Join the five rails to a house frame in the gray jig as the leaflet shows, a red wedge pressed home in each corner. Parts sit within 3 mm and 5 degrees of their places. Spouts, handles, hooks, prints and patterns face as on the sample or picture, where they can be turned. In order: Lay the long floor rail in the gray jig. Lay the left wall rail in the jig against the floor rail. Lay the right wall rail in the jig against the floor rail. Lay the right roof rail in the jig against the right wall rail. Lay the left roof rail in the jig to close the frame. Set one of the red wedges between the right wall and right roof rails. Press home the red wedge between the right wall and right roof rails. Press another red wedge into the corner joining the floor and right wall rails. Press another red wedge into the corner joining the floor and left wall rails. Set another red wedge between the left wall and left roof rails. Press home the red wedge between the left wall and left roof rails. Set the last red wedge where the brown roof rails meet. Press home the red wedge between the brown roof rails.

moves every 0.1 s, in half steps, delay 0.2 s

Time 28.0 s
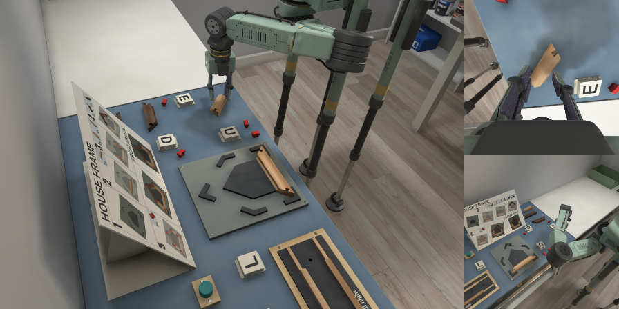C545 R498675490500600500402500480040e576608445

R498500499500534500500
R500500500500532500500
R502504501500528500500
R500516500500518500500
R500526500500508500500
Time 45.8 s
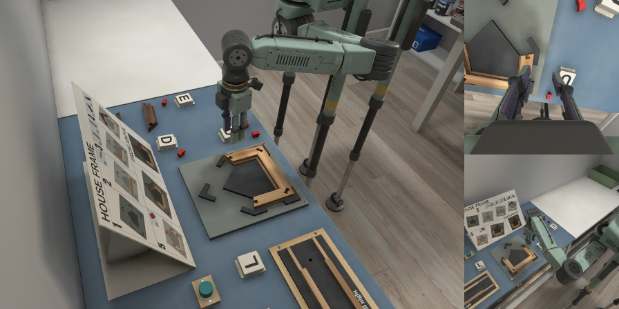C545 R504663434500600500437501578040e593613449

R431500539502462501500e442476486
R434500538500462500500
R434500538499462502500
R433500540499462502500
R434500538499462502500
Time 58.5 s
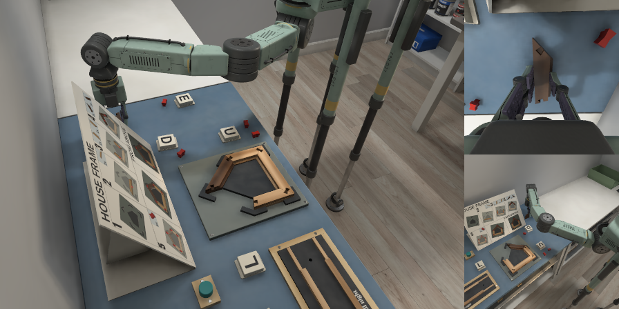C545 R421679455500600500407500463028e511619452

hold
R500480500
R504458501500502500500
R514432502500508500500e516462501
R531422501500514500500
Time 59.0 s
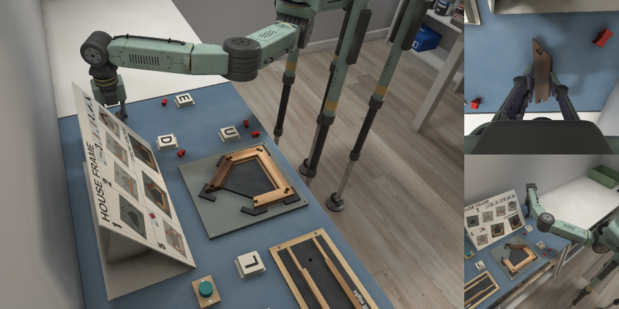C545 R421675455500600500407500463027e512618452

R554434502500524500500
R572466504501532498500
R580490504501538498500e577492470
R582498505503540499500e578494472
R581500503503540499500
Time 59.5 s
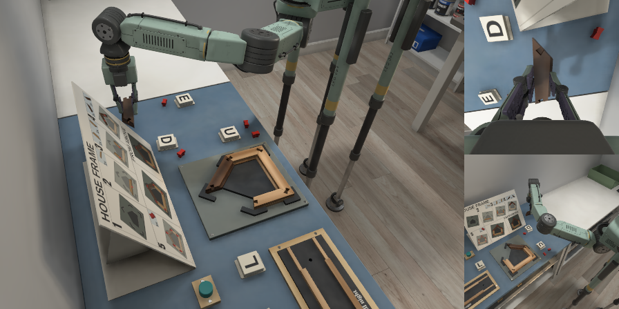C545 R435662456499600499401499486027e525611448

R578500499501538498500
R571502493501538498500
R569502486501538498500
R565502481501538498500e564508489
R560500477500538500500e561506492
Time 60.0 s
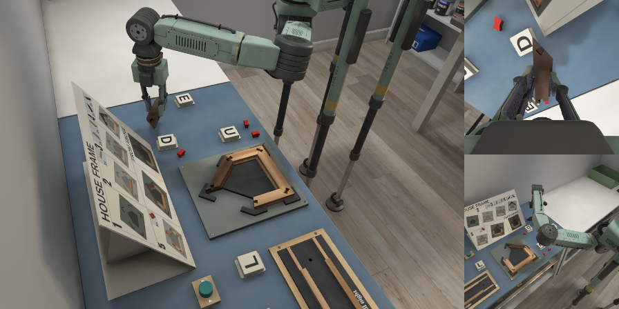C545 R455662455500600500402500521027e544612442

R556500469500540500500e556508495
R551500464501538498500
R546500460501536498500
R546500456501538498500
R543500451500540500500
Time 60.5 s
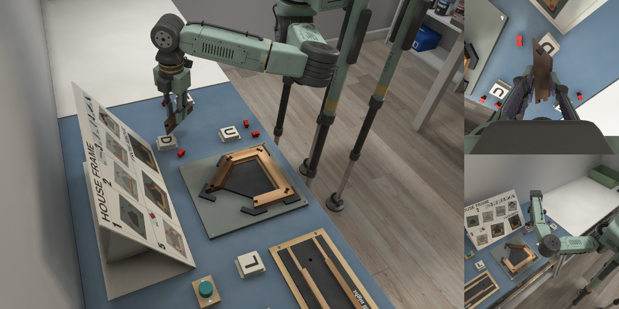C545 R469662447500600500415500553027e559615441

R537500449500538500500e535510501
R536502444500538500500e531508501
R536500444498538499500e531510501
R536500446498538499500e531514501
R536500444500538500500e527510502
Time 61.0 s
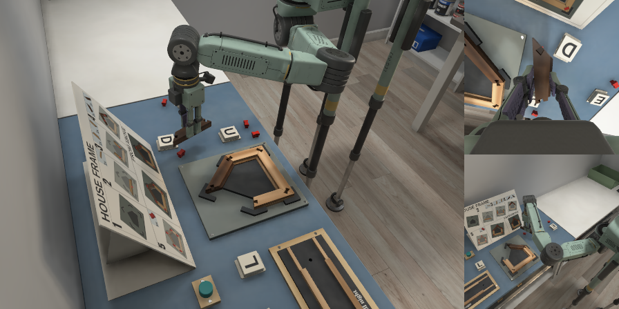C545 R481662432500600500441500581027e568618441

R536500444500538500500e528500505
R536500444500538500500e529480509
R536500444498538499500e522478509
R536500444498538499500
R536500446498538499500
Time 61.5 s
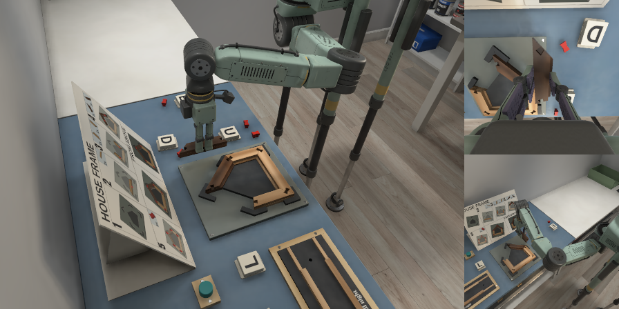C545 R489663418500600500469500595027e575617442

R536500444500540500500
R536498444500540500500e512504502
R536500446500538500500e508504501
R536500444498538499500e506504500
R536502446498538499500e504506499
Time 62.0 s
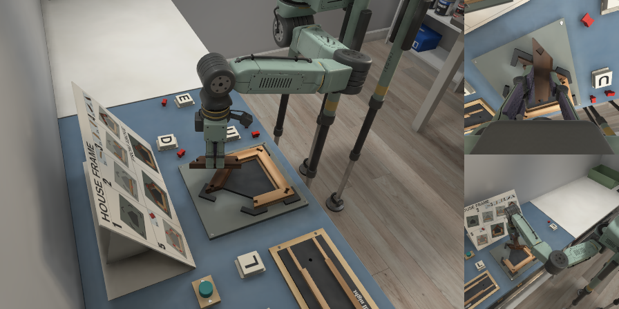C545 R500663403500600501507499600027e579619443

R536504446498538499500e506502502
R533510450498536499500
R525524462500526500500
R513536479500516500500
R505532491
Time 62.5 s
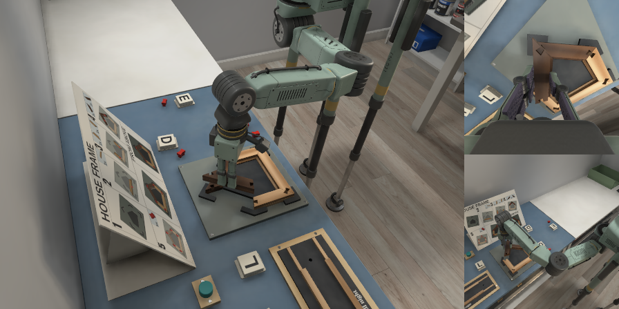C545 R507665391500600501534500594027e579622442

R501518498
R500506500
R500504500
hold
hold
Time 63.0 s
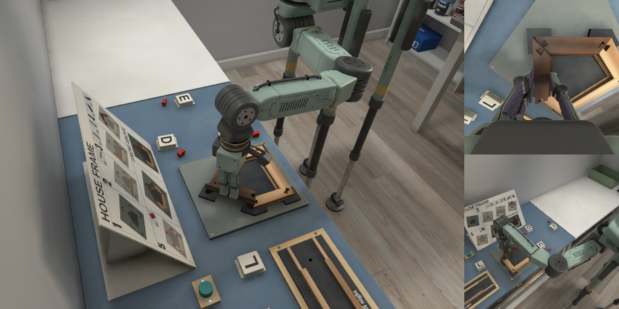C545 R508670390500600500536500593027e580624442

hold
R500502500
R500506500
R500512500
R500518500
R500522500
R500526500
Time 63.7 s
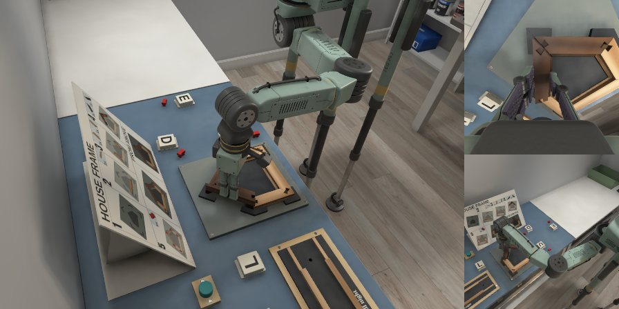C545 R508671390500600500536500593027e580625442

R501526498e508508502
R503522499
R503522499
hold
hold
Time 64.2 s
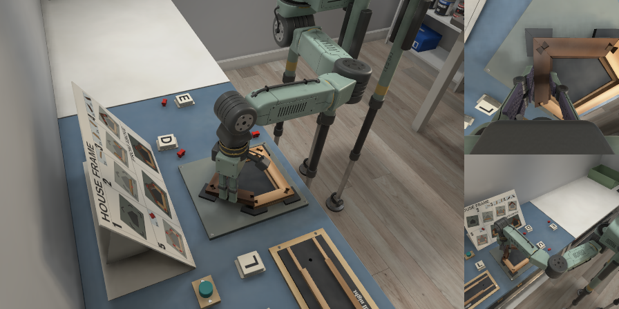C545 R508674390500600500537500593027e580626442

R503504499
R503490499
R503480499
R500474500
R500484500
R500494500
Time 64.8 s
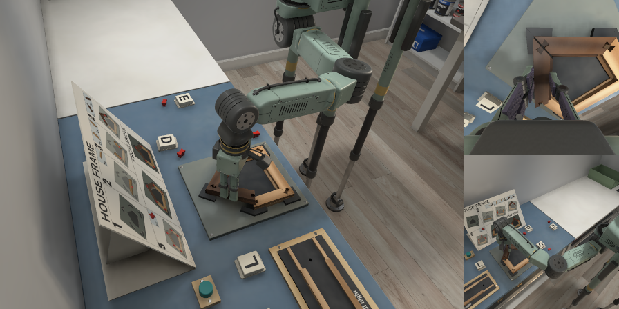C545 R508671390500600500536500593027e580625442

R500498500
hold
hold
R500500500501500504500
R502500501501500511500
R503500499503500516500
